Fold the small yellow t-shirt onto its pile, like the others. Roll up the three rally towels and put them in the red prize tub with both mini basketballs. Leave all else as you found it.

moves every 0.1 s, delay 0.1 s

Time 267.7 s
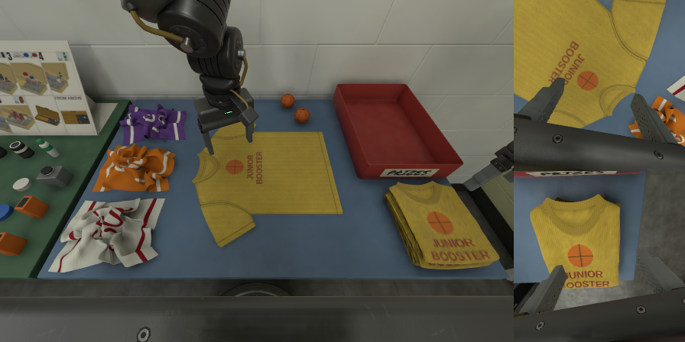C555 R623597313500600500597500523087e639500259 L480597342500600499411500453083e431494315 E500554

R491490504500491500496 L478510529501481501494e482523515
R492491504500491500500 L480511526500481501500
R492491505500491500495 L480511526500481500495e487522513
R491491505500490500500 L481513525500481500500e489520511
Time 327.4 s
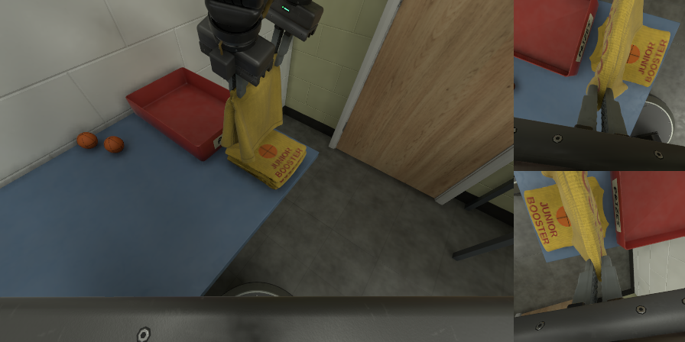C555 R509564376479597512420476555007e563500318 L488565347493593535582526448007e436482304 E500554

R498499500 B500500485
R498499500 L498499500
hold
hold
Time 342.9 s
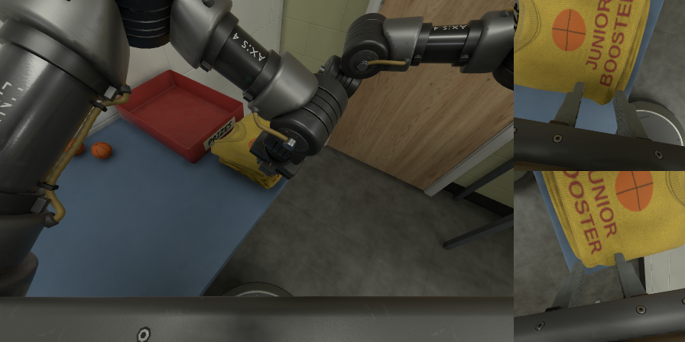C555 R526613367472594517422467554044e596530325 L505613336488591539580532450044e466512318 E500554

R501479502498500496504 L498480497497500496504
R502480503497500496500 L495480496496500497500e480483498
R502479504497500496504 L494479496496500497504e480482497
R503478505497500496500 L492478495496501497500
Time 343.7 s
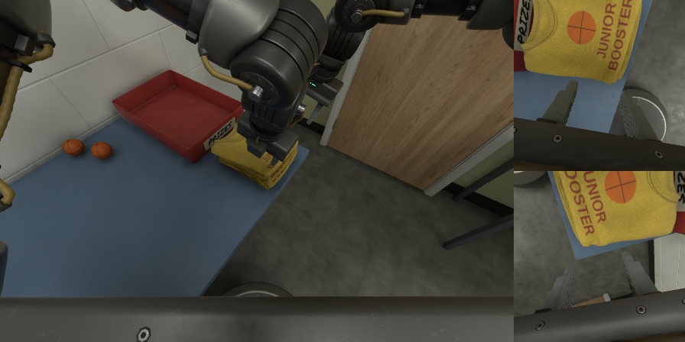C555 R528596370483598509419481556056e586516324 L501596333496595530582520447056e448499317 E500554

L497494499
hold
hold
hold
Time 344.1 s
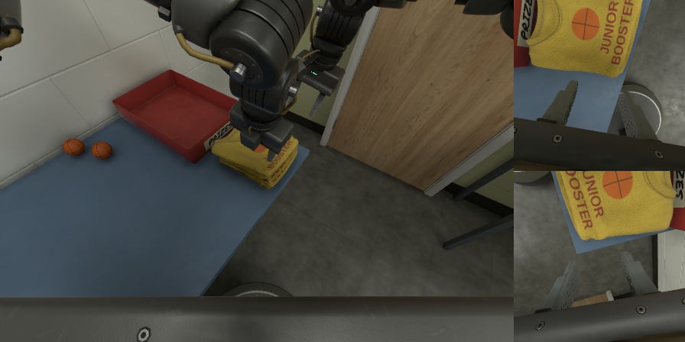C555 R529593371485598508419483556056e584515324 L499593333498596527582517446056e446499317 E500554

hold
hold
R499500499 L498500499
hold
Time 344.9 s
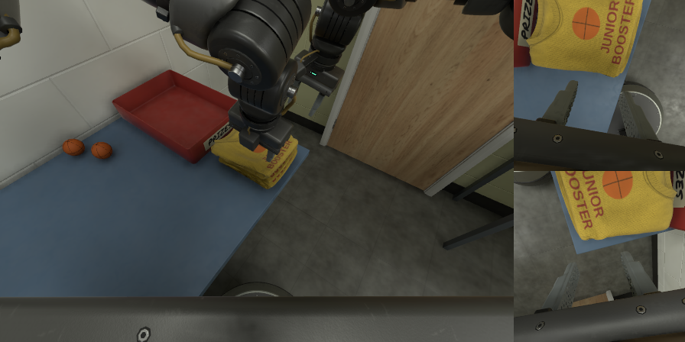C555 R529593371485598508419483556056e584516324 L499593332498596527582517446056e446499317 E500554

B500500501
B500500506
B500500514
B500500522
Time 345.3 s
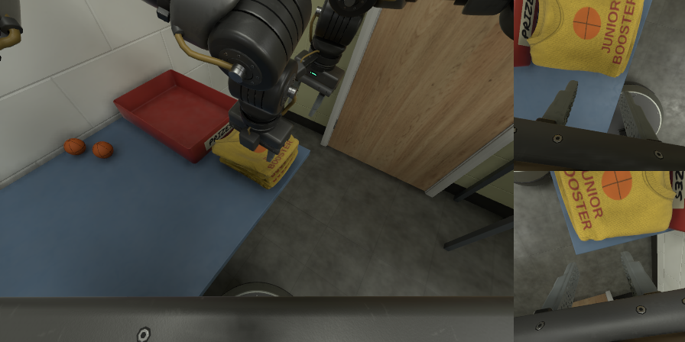C555 R528593371484598508419482556056e584516324 L499593332497596527582517446056e446499317 E500554

R498500500 L498500500 B500500529
B500500535
R499500500500499500500 B500500542
R499500500 B500500548
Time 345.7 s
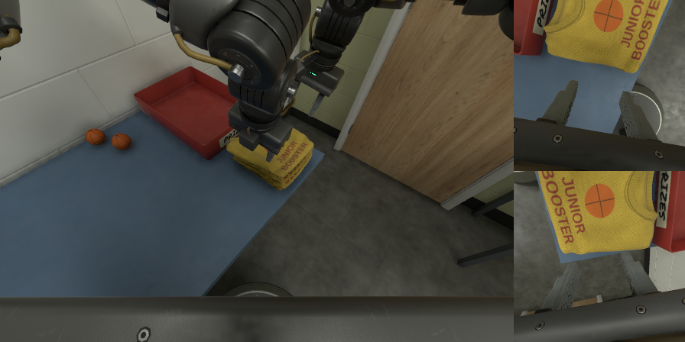C555 R528593371485598508419482556056e584516324 L499593332498596527582517446056e446499317 E500554

L499500500 B500500555
B500500560
B500500566
R499499500 B500500571
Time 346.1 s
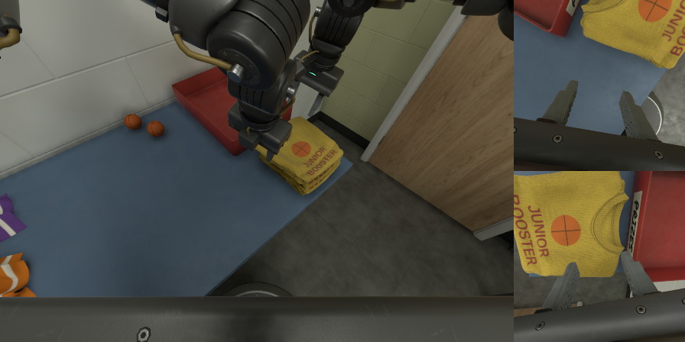C555 R528594371484598508419482555056e584516324 L499593332498596527582517446056e446499317 E500554

B500500574
B500500577
B500500581
B500500584
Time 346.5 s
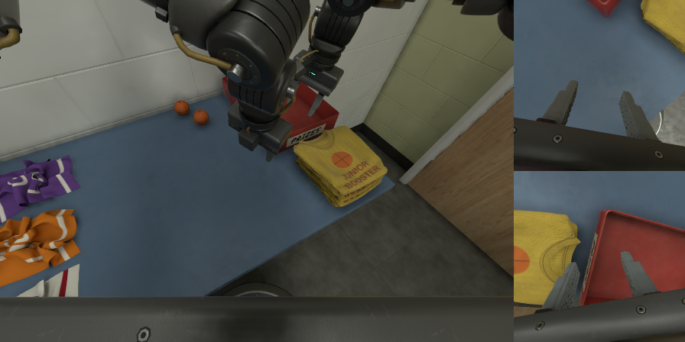C555 R528593371484598508419482555056e584516324 L499593332498596527582517446056e446499317 E500554

B500500585
R499500499 B500500587
L499499499 B500500588
B500500589
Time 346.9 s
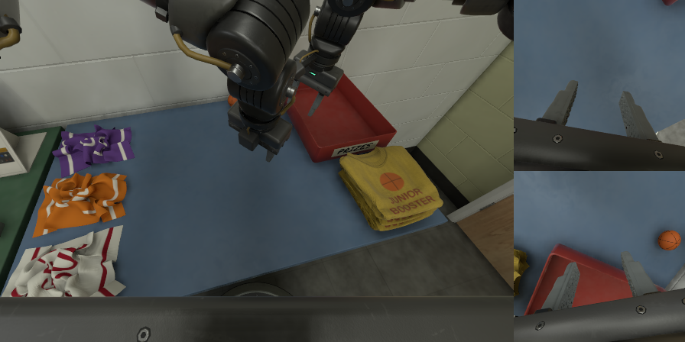C555 R528594371484598508419483555056e584516324 L499593332498596527582517446056e446499317 E500554

B500500588
L500500500 B500500588
B500500586
B500500582
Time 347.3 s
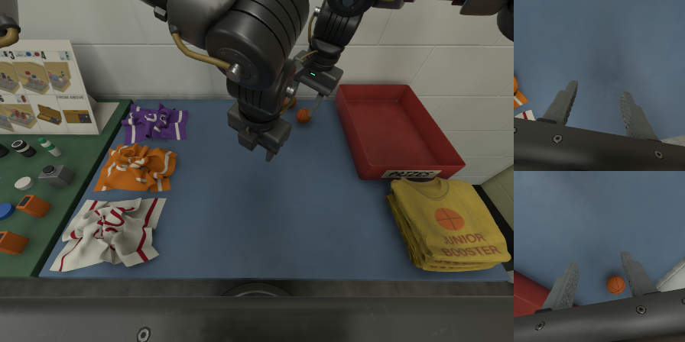C555 R528594371485598508419483555056e584516324 L498593332498596527582517446056e446499317 E500554

B500500580
B500500576
B500500572
B500500568
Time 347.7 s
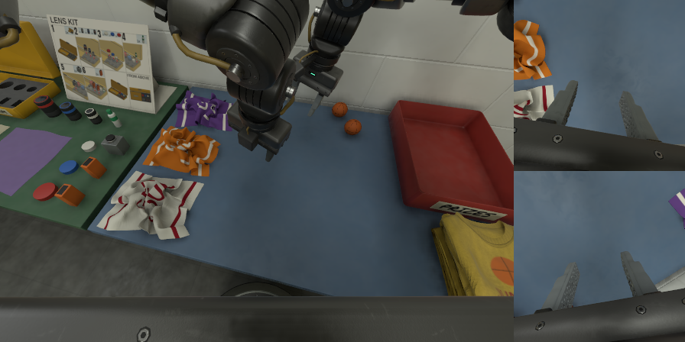C555 R528594371485598508419483555056e584516324 L499593332498596527582517446056e446499317 E500554

B500500564
R501499500 B500500559
B500500551
L501500499 B500500545
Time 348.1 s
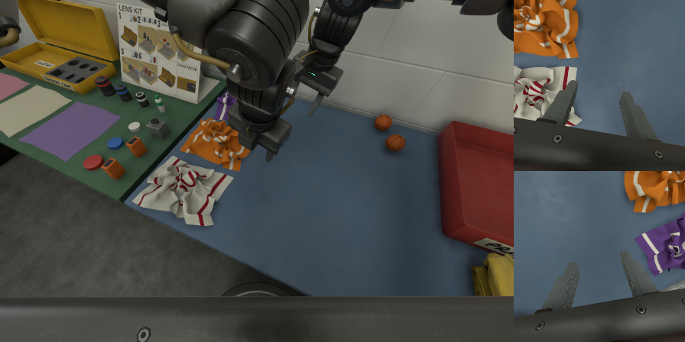C555 R528593371485598508419483555056e584516324 L499593332498596527582517446056e446499317 E500554

R502500499 B500500538
B500500533
L501500500 B500500525
B500500518
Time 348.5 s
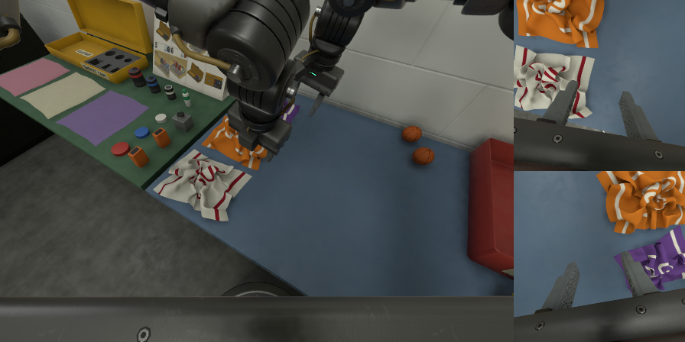C555 R528593371485598508419483555056e584516324 L499593332498596527582517446056e446499317 E500554

R501500500 B500500511
L501499500
hold
hold
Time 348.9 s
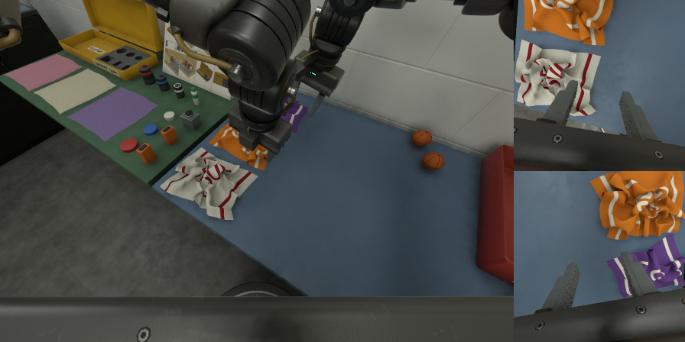C555 R529593371485598508419483555056e584516324 L499593333498596527582517446056e446499317 E500554

hold
hold
R500499500 L500499500
R500494500e500494500 L500494500e500494500
R500485500e500485500 L500485500e500485500
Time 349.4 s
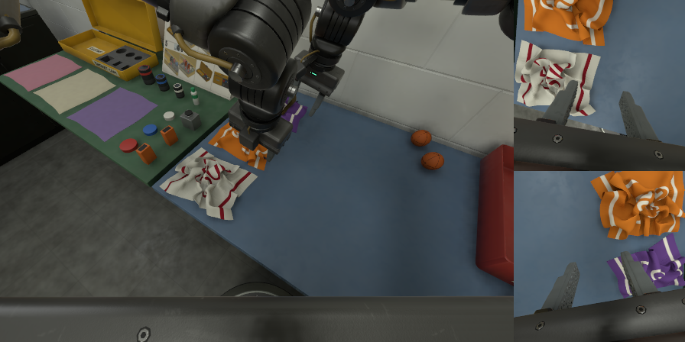C555 R529593371484598508419483555056e584516324 L499593333498596527582517446056e446498316 E500554

R500476500e500477500 L500476499e499477500
R500471499e500474499 L500472499e499474499
R500473499e500475499 L500473499e499475499
R500475500e499476499 L500475500e499476499
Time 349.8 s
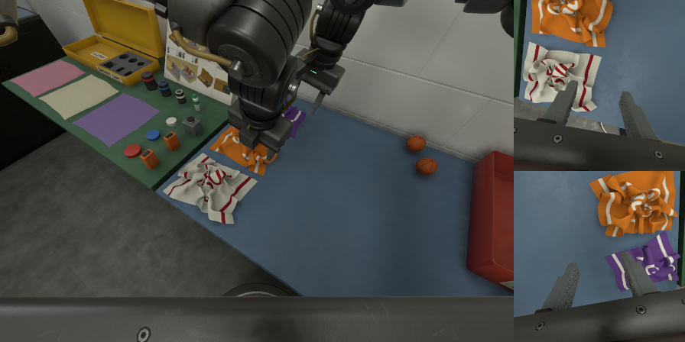C554 R529592371484598508419482555056e584515324 L499592333498596527582517446056e446498316 E500554

R500479500e499478500 L500479500e500478500
R500484500e500482501 L500484500e501482502
Re501489502 Le502489502
R500499500
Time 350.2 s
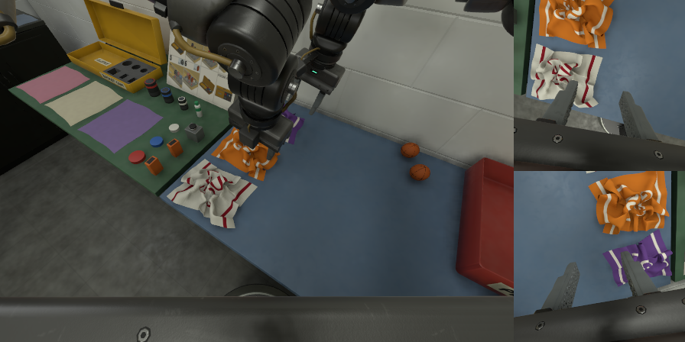C554 R529593371485598508419483555056e584516324 L499593333498596527582517446056e446498317 E500554

hold
hold
hold
R497501498 L498501499
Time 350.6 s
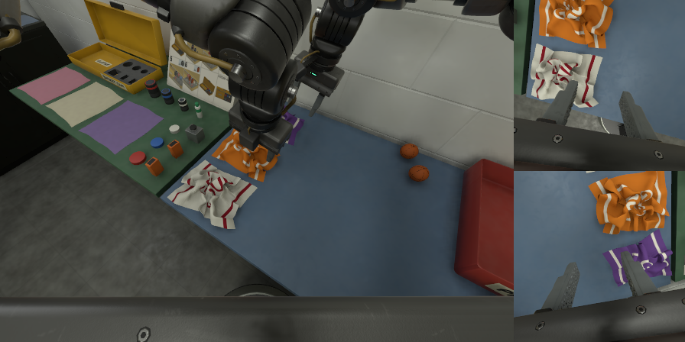C555 R529594371485598508419483555056e584516324 L499593332498596527582517446056e446499316 E500554

R486513492499500498500 L491513494499497498500
R473526486497500497497 L482526489498494497497
R465533483496500496500 L477534487497492496500
R464533484496500496500 L476534487497492496500
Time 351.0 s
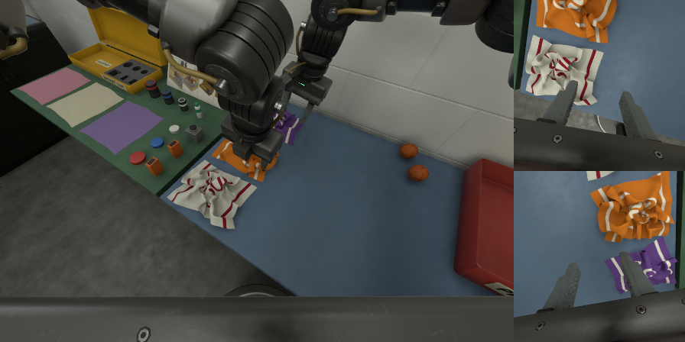C555 R520602367488599505418487556053e576520327 L493602329499597525586513451054e442504321 E500554

R467533483497500496500 L479533486497493496497
R470531484497500496496 L481531487498493496496
R472530484498500496500 L482530488498493497500
R474528486498500497500 L482529489498494498500
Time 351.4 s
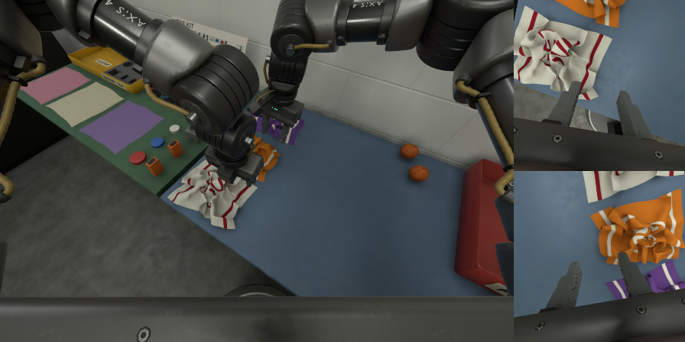C554 R507614361494600501418494556049e563528331 L485615324502598522591507460049e436514326 E500554

R475529487498499497500 L484528490498495498500e491521509
R478527488498500498497 L485527490498495498497e491521508
R480526488498500498500 L487526491498495498500e492522507
R483525490 L488525492499495498500
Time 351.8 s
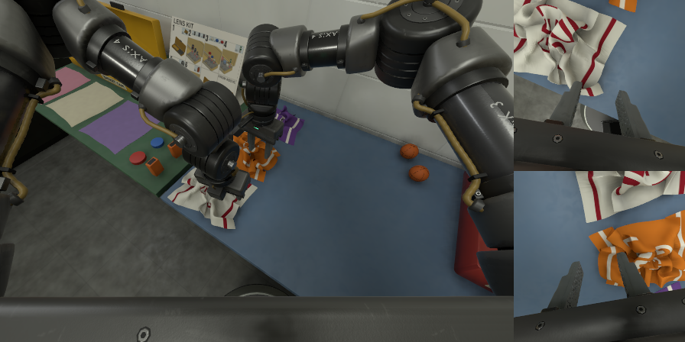C555 R498626356497600498417499556046e552535331 L479626320503598519594503466046e433523329 E500554

R485524491 L490524493499496498500
R488523492500500499500 L491523494500497499500
R489522493 L492522495500497500500
R491521494500500500500 L493521495500498500500
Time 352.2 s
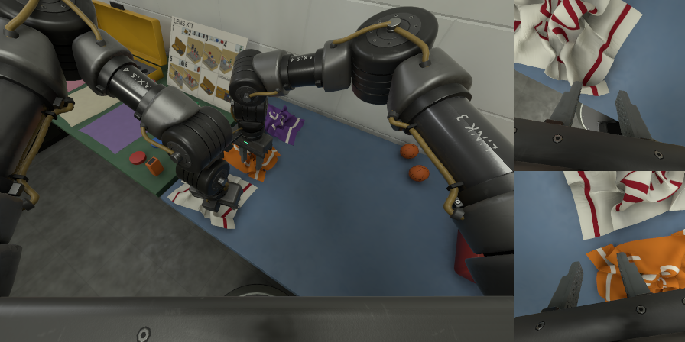C555 R493635352499600497417500556046e546542331 L475635318504598519596502471046e431532332 E500554

R492520494 L494521495500498499500
R493519494 L495520496500498499500
R493519495 L495519497500498500500
R494518496 L495517497500498500500
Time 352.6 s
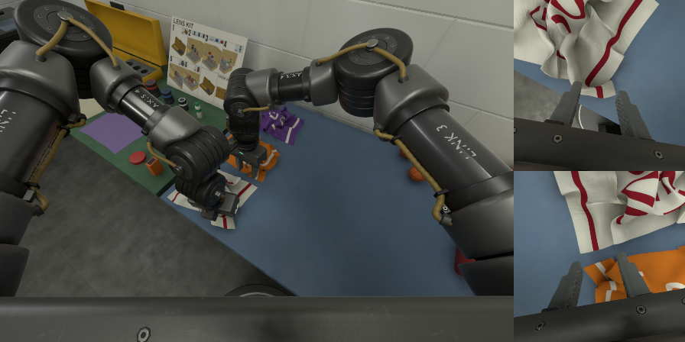C555 R490643350498600497417500556046e543548331 L473643316504598518597501474046e430541333 E500554

R496517497e493508500 L496517497
R498515497e495507499 L497515498500499500500
R499509499 L499510499
hold
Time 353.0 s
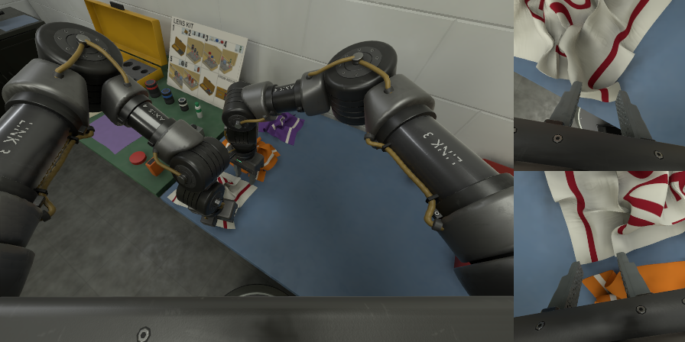C555 R489649349498600497417500556046e541552331 L472650316504598518597501475046e429547334 E500554

R500500500
hold
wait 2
R501505500 L501504499500499500500
R501509499 L501508498499498500500
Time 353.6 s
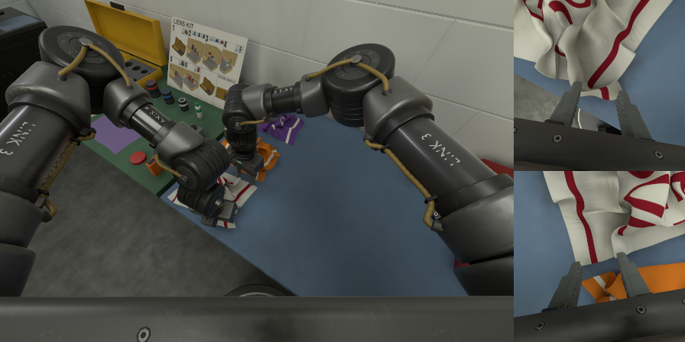C555 R488650349498600497417500556046e541552331 L472650315504598518597501475046e429547334 E500554

R502512499 L502511498499497500500e505508501
R501512499501500499500 L502511498499497500500
R501512499 L502511497
R501512498 L501511498500498500500
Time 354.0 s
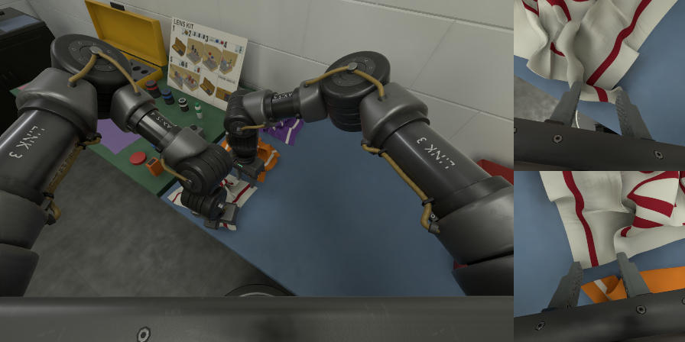C555 R489655349499600498417500556046e539556330 L473655314503598517598501479046e431552334 E500554

R501509500501500500500 L500509499500498500497
R501508500 L500508499500499500496
R500505500 L500505500500500500508
hold
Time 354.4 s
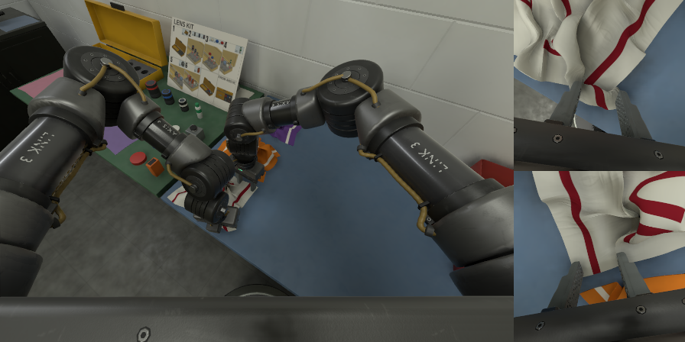C555 R489658349499600499417500556046e539558330 L473658314503598517598501481042e431554334 E500554

hold
R500502500499500500492 L500502500499500499494
hold
hold
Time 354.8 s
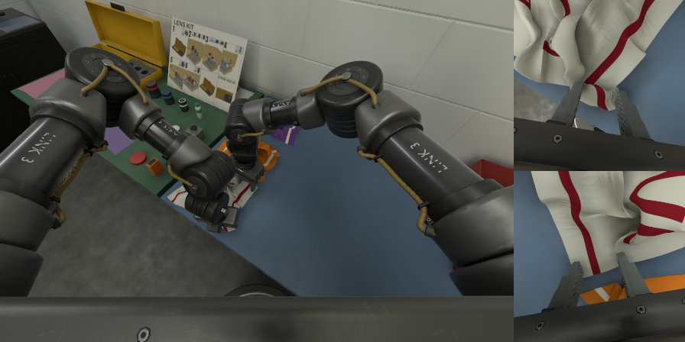C554 R489658349498600499417499556046e540558331 L473658314503598517598501481044e431554334 E500554

R501502500500500499500
hold
hold
hold
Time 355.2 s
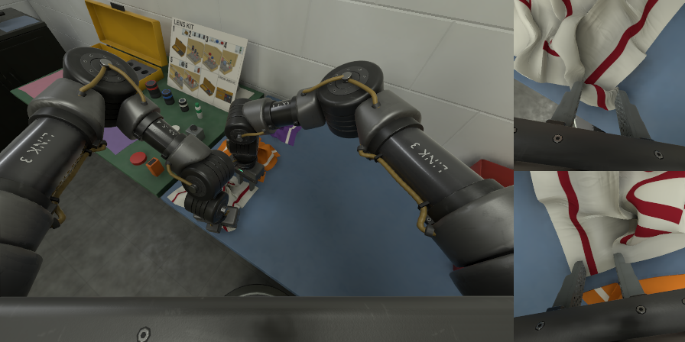C554 R489658349498600499417499556038e540558331 L473658314503598517598500481043e431554334 E500554

hold
R501502500499500499494 L501502500500500500493
hold
hold
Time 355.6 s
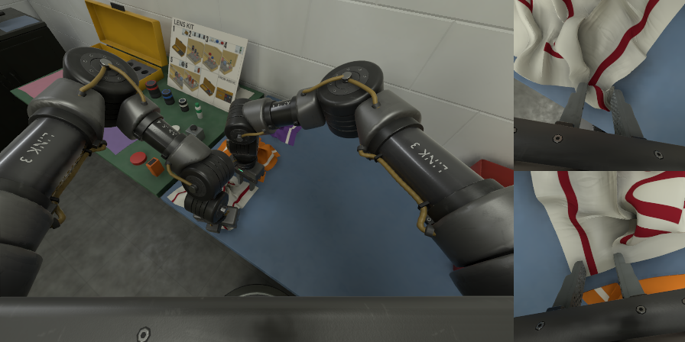C554 R489658349499600499417500556038e539558331 L473658314503598517598501480031e432554334 E500554

hold
R501502499500500500493 L500502501500500499494
hold
L500502500500500499497
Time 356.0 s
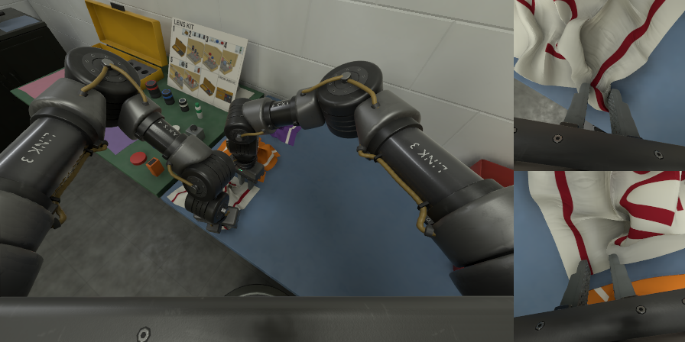C554 R489658349498600499417499556025e540558331 L473658314503598517598501481026e431554334 E500554

L501502500500500500490
hold
L501502501499500500508
hold
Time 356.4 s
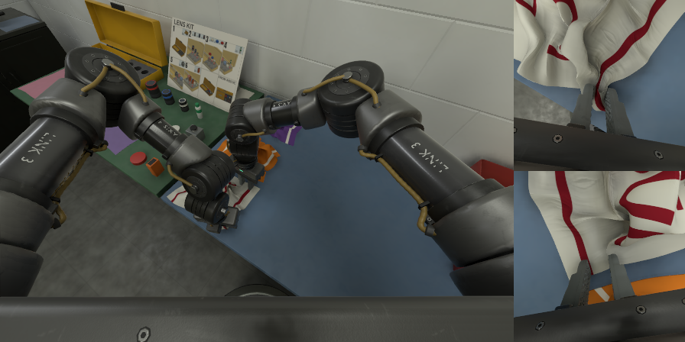C554 R489658349498600499417499556025e540558331 L473658314503598517598501480017e432554334 E500554

R500502500499500499494
L499502500500500499493
hold
hold
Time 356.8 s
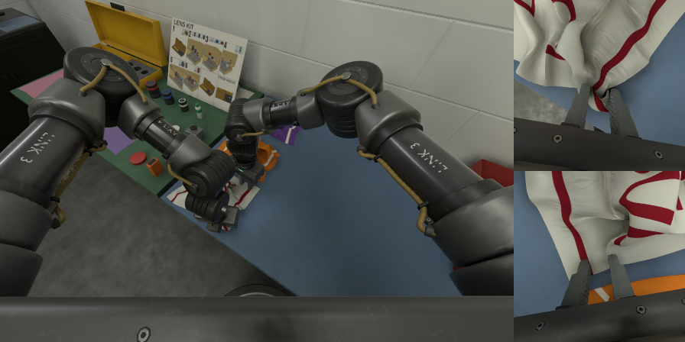C554 R489658349499600499417500557019e539558331 L473658314503598517598500481019e430554334 E500554

L501502500500500500500
hold
R501502500500499500493 L500502500500500500494
hold
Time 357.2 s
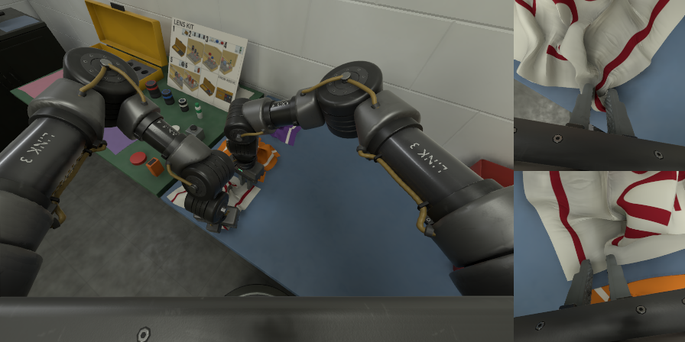C554 R489658349499600499417500556014e540558331 L473658314503598517598500481015e431554334 E500554

R501502500500500499500
hold
R501502500500500499496 L500502500500500500493
hold
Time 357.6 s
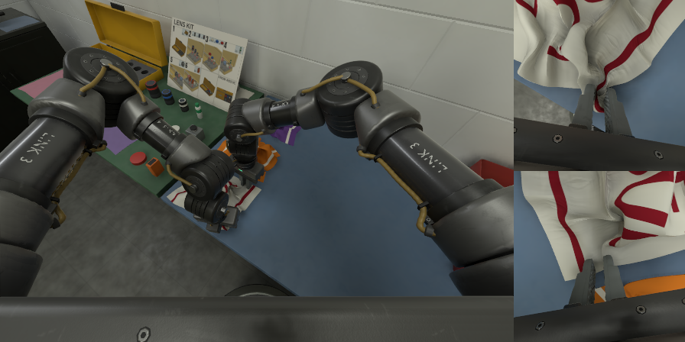C554 R489658349499600499417500556008e539558331 L473658314503598517598500481012e431554334 E500554

hold
hold
R501502499499500500492
hold
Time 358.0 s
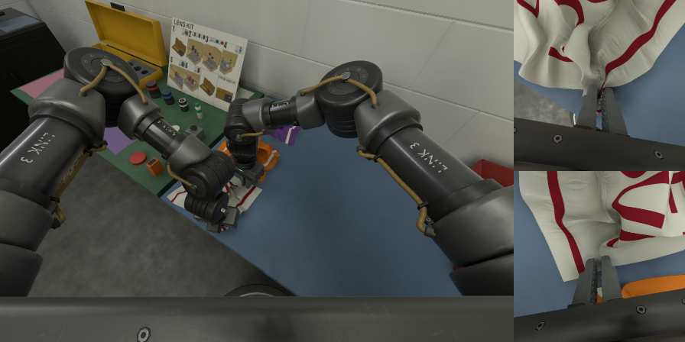C554 R489658349499600499417500556000e539558331 L473658314503598517598500481008e431554334 E500554

hold
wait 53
R501498500500500499510
R502495499501500499520
R502492499
